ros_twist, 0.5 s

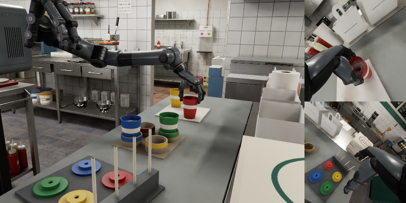R 536 -224 367, 0 0 -100, 100 0 0, 96, tips 17 -13 122, 29 106 123, 6 107 125, -18 107 121. L 705 457 96, 0 0 -100, -100 -1 0, 64, tips 17 -7 124, 27 -87 125, 6 -86 125, -13 -41 63. Camera 923 -662 392, -33 91 -26, 94 34 1

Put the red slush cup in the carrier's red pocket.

right_twist: {linear: {x: 0.000, y: 0.000, z: 0.000}, angular: {x: 0.00, y: 0.00, z: 0.00}}
right_gripper: {position: 0.096}
right_thumb: {thumb_x: 0.000, thumb_y: 0.000, thumb_z: 0.000}
right_index: {index_x: 0.000, index_y: 0.000, index_z: 0.000}
right_middle: {middle_x: 0.000, middle_y: 0.000, middle_z: 0.000}
right_ring: {ring_x: 0.000, ring_y: 0.000, ring_z: 0.000}
left_twist: {linear: {x: -0.015, y: -0.030, z: 0.036}, angular: {x: 0.00, y: 0.00, z: -0.09}}
left_gripper: {position: 0.049}
left_thumb: {thumb_x: 0.000, thumb_y: 0.000, thumb_z: 0.000}
left_index: {index_x: 0.000, index_y: 0.000, index_z: 0.000}
left_middle: {middle_x: 0.000, middle_y: 0.000, middle_z: 0.000}
left_ring: {ring_x: 0.000, ring_y: -0.002, ring_z: -0.009}
